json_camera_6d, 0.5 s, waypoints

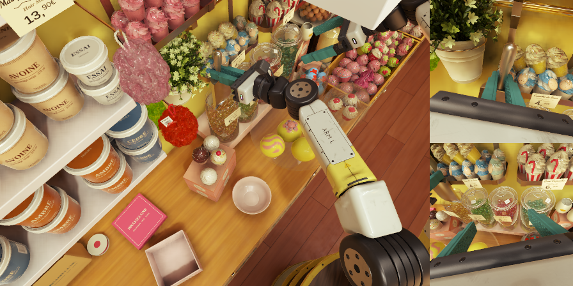R 282 -285 772, -61 6 79, 41 -83 39, 110. L 7 -201 756, -74 -39 55, 64 -66 39, 16. Camera 934, -9 -46 -88
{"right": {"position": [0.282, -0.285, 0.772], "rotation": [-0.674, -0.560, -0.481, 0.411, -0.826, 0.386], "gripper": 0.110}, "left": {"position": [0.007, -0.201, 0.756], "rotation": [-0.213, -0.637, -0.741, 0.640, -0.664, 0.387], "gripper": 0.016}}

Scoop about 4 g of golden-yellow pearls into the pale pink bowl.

{"right": {"position": [0.283, -0.285, 0.771], "rotation": [-0.674, -0.560, -0.481, 0.411, -0.826, 0.386], "gripper": 0.110}, "left": {"position": [0.009, -0.210, 0.737], "rotation": [-0.210, -0.637, -0.742, 0.641, -0.663, 0.387], "gripper": 0.000}}
